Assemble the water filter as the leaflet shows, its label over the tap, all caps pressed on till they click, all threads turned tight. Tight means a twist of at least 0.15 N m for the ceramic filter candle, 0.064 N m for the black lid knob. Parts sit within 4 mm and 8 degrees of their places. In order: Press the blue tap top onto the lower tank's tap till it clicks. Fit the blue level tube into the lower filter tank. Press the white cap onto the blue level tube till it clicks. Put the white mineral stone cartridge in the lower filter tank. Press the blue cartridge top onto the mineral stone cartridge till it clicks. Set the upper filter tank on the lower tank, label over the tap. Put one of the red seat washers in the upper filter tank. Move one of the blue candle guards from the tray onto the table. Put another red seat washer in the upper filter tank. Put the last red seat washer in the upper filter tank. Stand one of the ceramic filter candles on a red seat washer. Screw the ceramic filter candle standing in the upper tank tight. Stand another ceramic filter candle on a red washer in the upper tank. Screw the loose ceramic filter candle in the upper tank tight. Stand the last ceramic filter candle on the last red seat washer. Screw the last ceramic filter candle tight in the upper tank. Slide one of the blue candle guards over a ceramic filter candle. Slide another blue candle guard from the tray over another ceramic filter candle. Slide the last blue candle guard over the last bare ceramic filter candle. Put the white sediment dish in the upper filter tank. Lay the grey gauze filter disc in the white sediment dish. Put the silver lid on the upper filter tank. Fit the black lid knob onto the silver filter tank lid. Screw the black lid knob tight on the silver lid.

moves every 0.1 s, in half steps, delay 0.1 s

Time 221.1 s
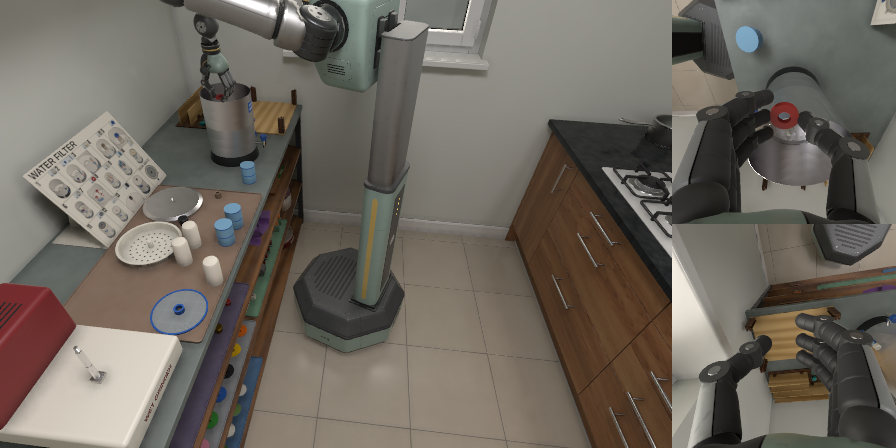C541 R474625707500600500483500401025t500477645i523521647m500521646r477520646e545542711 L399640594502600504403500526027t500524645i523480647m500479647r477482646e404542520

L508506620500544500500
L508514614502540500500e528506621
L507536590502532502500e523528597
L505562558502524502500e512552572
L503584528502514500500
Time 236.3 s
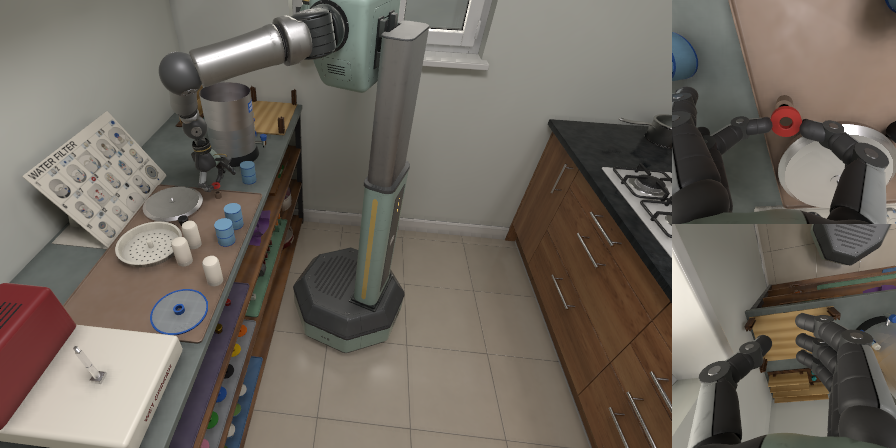C541 R474625707500600500483500401025t500477645i523521647m500521646r477520646e545542711 L395705540511599501468504405027t500525629i523410638m500481631r477410638e409585487

L502524502498500500500
L500528504
L502526502498500500500
L502518500
hold
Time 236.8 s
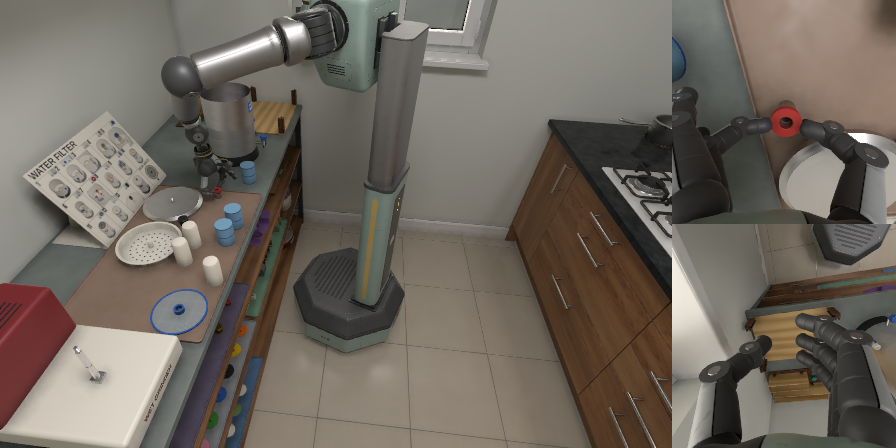C541 R474625707500600500483500401025t500477645i523521647m500521646r477520646e545542711 L396712541511599499468503405027t500525629i523410638m500481631r477410638e408589491

hold
hold
Lt500499500m500502500
Lt500500499m500501500
Lt500501500m500499500
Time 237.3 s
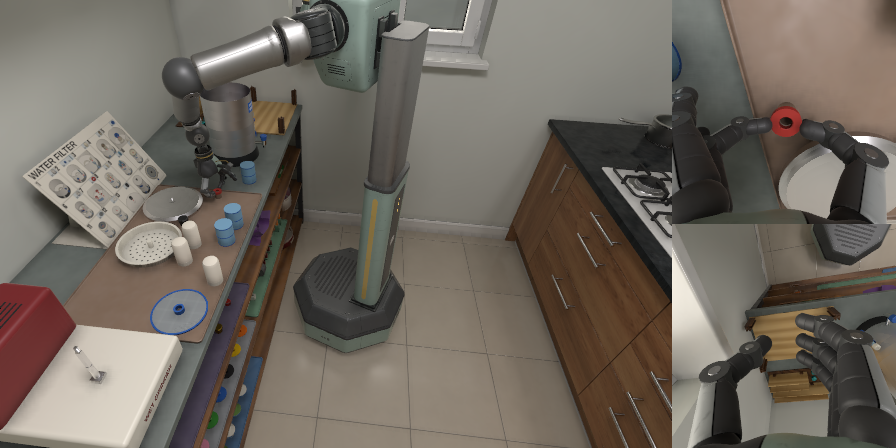C541 R474625707500600500483500401025t500477645i523521647m500521646r477520646e545542711 L396713541511599499468503405027t500525628i523410638m500481631r477410638e408589491

Lt500501500
Lt500501500m500499499
Lt500502500m500498500
Lt500506500i500499500m500494500r500499500
Lt500506500i500494496m500492500r500493496
Lt500504501i500491494r500492495
